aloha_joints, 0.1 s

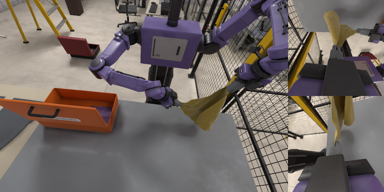R joints 71 29 105 103 -56 -71 -11, 420 89 1076, -20 71 -68, 98 16 -12, 2. L joints 166 22 12 92 22 -111 42, 443 263 1266, -24 -13 -96, -8 -99 15, 2. Torso joints 835. Base. Camera 858 -63 1657, -62 -5 -78, -14 99 4
[2.892, 0.384, 0.214, 1.606, 0.379, -1.937, 0.731, 0.02, 1.244, 0.509, 1.834, 1.804, -0.978, -1.248, -0.195, 0.02, 0.835, 0.000, 0.000, 0.000]

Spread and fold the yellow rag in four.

[2.911, 0.386, 0.166, 1.637, 0.413, -1.924, 0.847, 0.00, 1.303, 0.524, 1.823, 1.835, -0.948, -1.320, -0.100, 0.00, 0.835, 0.000, 0.000, 0.000]
